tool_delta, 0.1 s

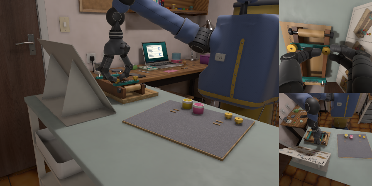R -99 227 950, 0 100 0, -79 0 -62, 21, tips 0 -23 158, 15 21 160, -15 21 161. Base. Camera 319, 0 29 96, 100 0 0

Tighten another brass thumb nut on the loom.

R500500500500500493501t500499500i500500500m500500500 B500500500
